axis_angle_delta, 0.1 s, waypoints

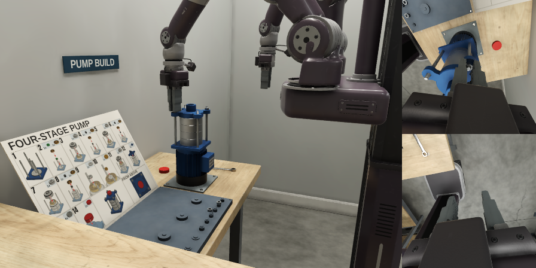R 287 -294 1043, 1 0 -100, 6 -100 0, 44. L 494 95 995, -1 0 -100, 91 -41 -1, 12. Base. Camera -24 996 1180, 41 -88 -26, -91 -42 0

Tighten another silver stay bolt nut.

right position: 0.0 0.1 0.0
left position: 0.1 0.0 -0.1; rotation: -0.01 0.00 -1.00 51.9; gripper: 0.0
base: 0.0 0.0 0.0
